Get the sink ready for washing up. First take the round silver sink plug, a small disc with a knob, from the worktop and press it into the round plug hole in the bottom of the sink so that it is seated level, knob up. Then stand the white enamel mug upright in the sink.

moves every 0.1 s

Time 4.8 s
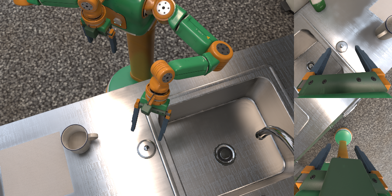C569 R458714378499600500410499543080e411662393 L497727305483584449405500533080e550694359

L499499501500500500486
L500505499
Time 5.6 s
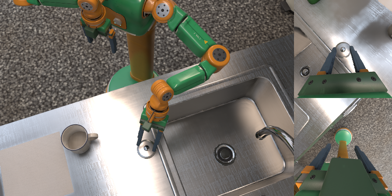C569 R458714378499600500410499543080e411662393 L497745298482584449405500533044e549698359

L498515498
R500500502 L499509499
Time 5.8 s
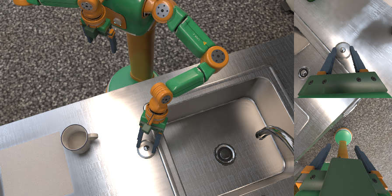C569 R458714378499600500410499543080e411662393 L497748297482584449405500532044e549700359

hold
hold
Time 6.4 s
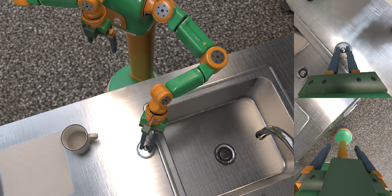C569 R458714378499600500410499543080e411662393 L497749297482584449405500533020e548700358

L500499502
L501491501500500500500
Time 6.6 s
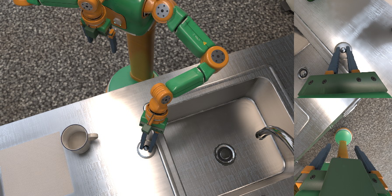C569 R458714378499600500410499544080e411662393 L497748297482584448405500532020e549700359

L504479501
L506474502
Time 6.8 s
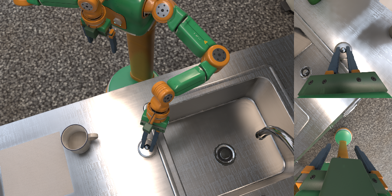C569 R458714378499600500410499544080e411662393 L498743297482584449405499532020e549699359

L505474502
L503482502
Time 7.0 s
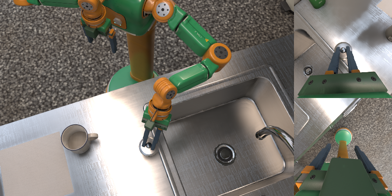C569 R458714378499600500410499543080e411662393 L499738297482584449405499533020e550697359

hold
hold
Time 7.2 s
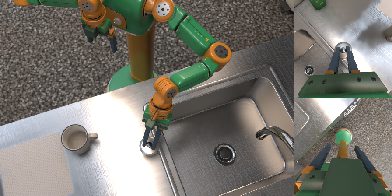C569 R458714378499600500410499543080e411662393 L500737297482584449405499533020e550696359

hold
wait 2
L499499503
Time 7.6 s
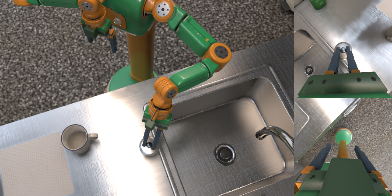C569 R458714378499600500410499544080e411662393 L500737297482584449405499533020e550696359

hold
hold
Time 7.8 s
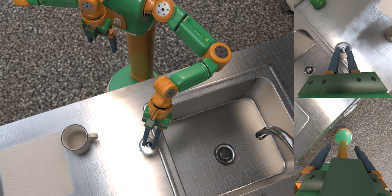C569 R458714378499600500410499543080e411662393 L499737298482584449405499533020e550696359

L502499502500499500500
L513499503500496500500
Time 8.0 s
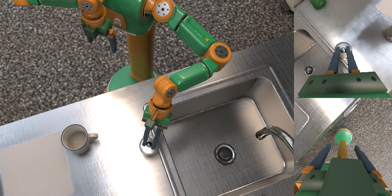C569 R458714378499600500410499544080e411662393 L500737298482584449405499532020e550696359

L527499505500492500500
L539499506500488499500
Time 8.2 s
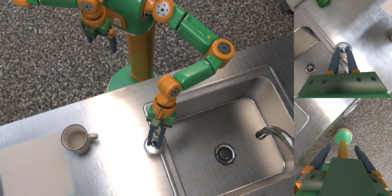C569 R458714378499600500410499544080e411662393 L505737298485584448404499527020e553694363

L547501507500485499500
L550506507500484499500
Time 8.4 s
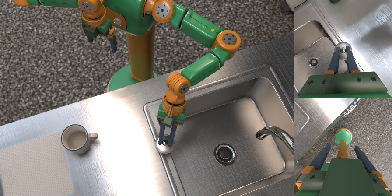C569 R458714378499600500410499543080e411662393 L516737300491584446401500516020e557689368

L549512506501484499500
L546519504501483500500
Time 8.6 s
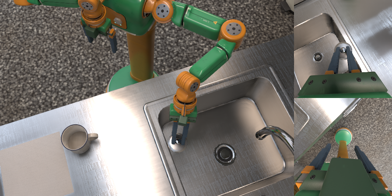C569 R458714378499600500410499543080e411662393 L527739301498584445400500504020e560685373

L543525503500483500500
L539531502500484499500
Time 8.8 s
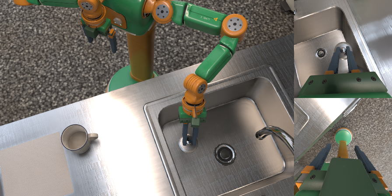C569 R458714378499600500410499544080e411662393 L534743301502584445400499494020e561683376

L536536501500484499500
L532539500500484499500
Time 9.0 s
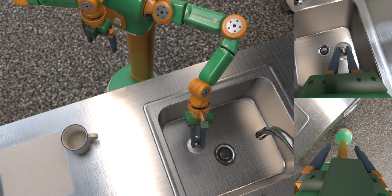C569 R458714378499600500410499544080e411662393 L544753301511584446402500480020e561683375

L528541500501484499500
L527543500501484500500
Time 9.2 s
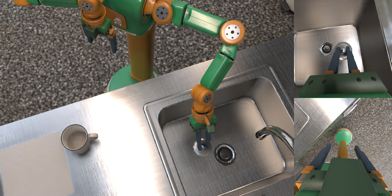C569 R458714378499600500410499543080e410662393 L551761301517584448405500468020e560687372

L525543500500484500500
L523539501500485499500
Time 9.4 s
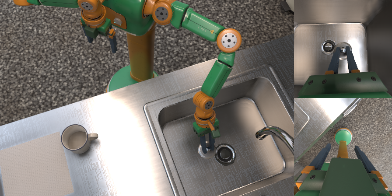C569 R458714378499600500410499543080e410662393 L557771300523584451410500457020e558692370

L520535502500487499500
L516526502500490499500
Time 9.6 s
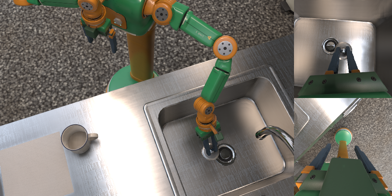C569 R458714378499600500410499543080e410662393 L562779301528584453414500448020e556697367

L510516502500494500500
L504507502500497500500
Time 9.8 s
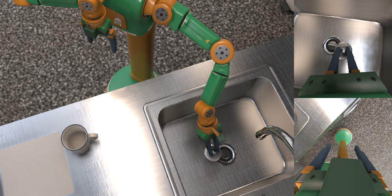C569 R458714378499600500410499543080e410662393 L564783301530584455417500444020e555700366

hold
L499500501
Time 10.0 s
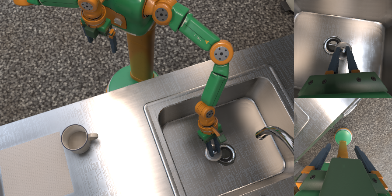C569 R458714378499600500410499544080e410662393 L565783301531584455418500443020e555700366

hold
hold
L501500502
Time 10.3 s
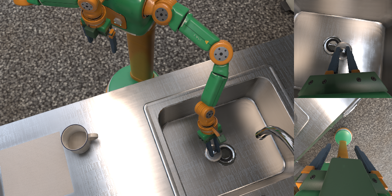C569 R458714378499600500410499544080e411662393 L565783301531584455418500443020e555700366

L513503502
L526506501
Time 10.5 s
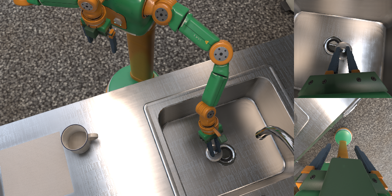C569 R458714378499600500410499544080e411662393 L567784301531584455418500443020e555700366

L531508501
L528509501
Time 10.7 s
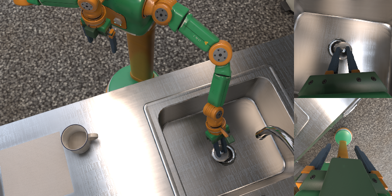C569 R458714378499600500410499543080e411662393 L574786301530584455417500444020e554702366

L516509501
L505508501499500499500
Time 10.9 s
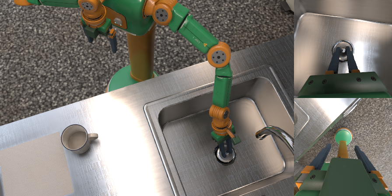C569 R458714378499600500410499543080e410662393 L578788301530584455417500444020e553704366

L499507501
L498506502
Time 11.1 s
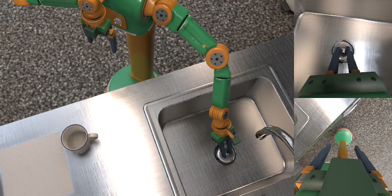C569 R458714378499600500410499544080e410662393 L578790301531584455417500444020e553706365

L498506502
L499507502
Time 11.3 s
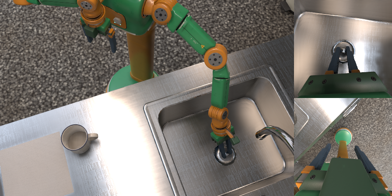C569 R458714379499600500410499544080e411662393 L578791301532583454418500443020e552707365

L498508502
L498509502
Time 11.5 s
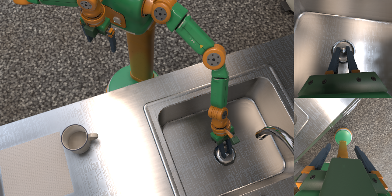C569 R458714379499600500410499544080e411662393 L578791301532583454418500443020e551707365

L498509502
L499508502
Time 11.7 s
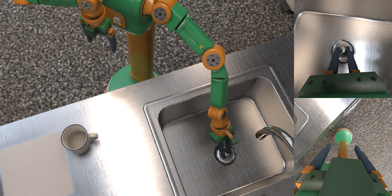C569 R458714379499600500410499544080e411662393 L578792301532583454418500443020e551708365

L499508501
L499508501
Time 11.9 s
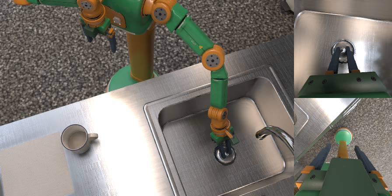C569 R458714379499600500410499544080e411662393 L578792301531583454418500443020e551709365

L499508501
L499509501
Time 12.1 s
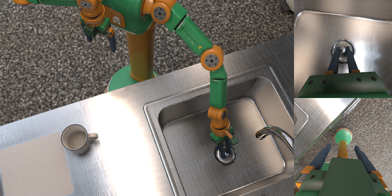C569 R458714379500600500410500544080e411662393 L578792301532583454418500443020e550709364

hold
hold
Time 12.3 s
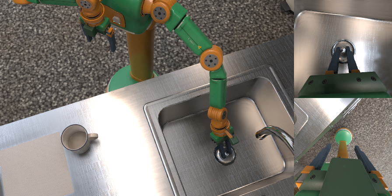C569 R457714379500600500410500544080e411662393 L578792301532583454418500443020e550709364

L498510501
hold
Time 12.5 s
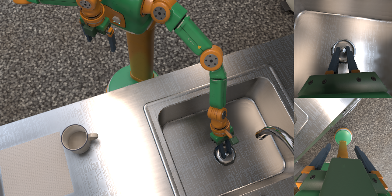C569 R457714379500600500410500544080e411662393 L578792301532583454418500443020e550709364

L498511501
hold
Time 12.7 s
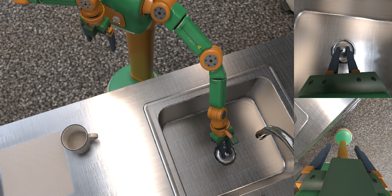C569 R457714379500600500410500543080e411662393 L578792301532583454418500443020e550709364

L498512501
hold
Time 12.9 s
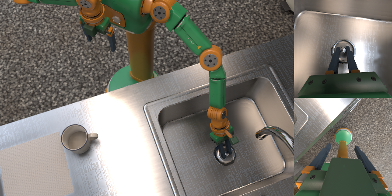C569 R457714379500600500410500543080e411662392 L578792301532583454418500443020e550710364

hold
hold
L499508502
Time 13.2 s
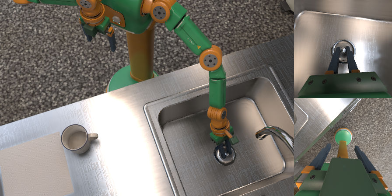C569 R457714379500600500410500543080e411662392 L578792301532583454418500443020e550710364

L499504502502500501516
hold
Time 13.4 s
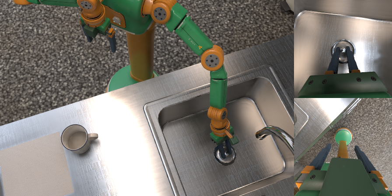C569 R458714379499600500410499544080e411662393 L578792301532583454417500444030e551709365

L500504503
hold
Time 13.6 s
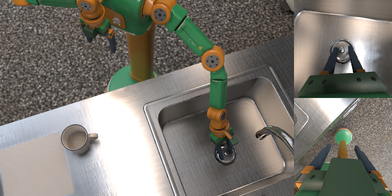C569 R458714378500600500410499544080e411662393 L578792301532583454418501443035e551708365

L500501504501500501500
L496489507502502501500
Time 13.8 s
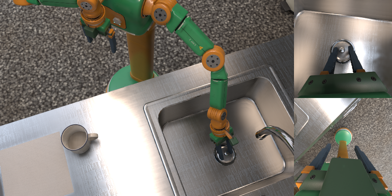C569 R458714378499600500410499543080e411662393 L578792301531583455418500443035e551708365

L490474510503505501500
L480462513505510500500
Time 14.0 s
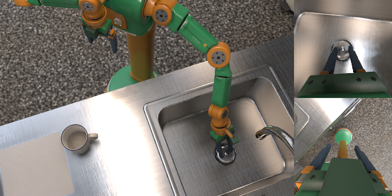C569 R459714378499600500410499543080e411662393 L577789302530584455416501445036e555702367

L470458515506514500500
L464457515507516500500
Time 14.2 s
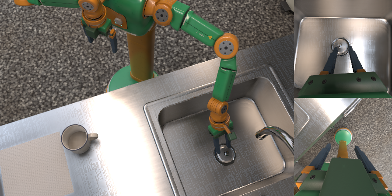C569 R458714378499600500410499543080e410662393 L571778305525586456411504455036e558693370

L462460513507516500500
L460463512506516501500
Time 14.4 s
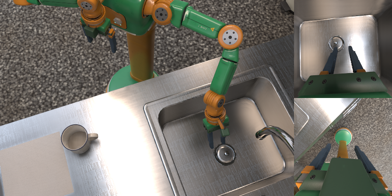C569 R458714378499600500410499544080e410662393 L563769307521588458406506466036e560687373

L458464511506517501500
L455466511505517501500
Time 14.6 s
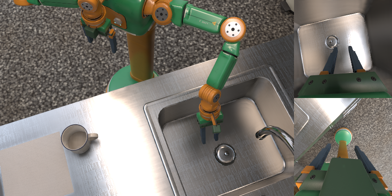C569 R458714378499600500410499544080e411662393 L554762309515590460403507478036e560682375

L453468511505517501500
L452471511504517501500
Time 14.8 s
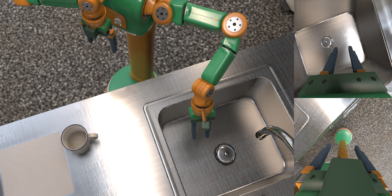C569 R458714378499600500410499544080e411662393 L544754311510592461401507491036e561681376

L450473509504518502500
L449476508504518502500
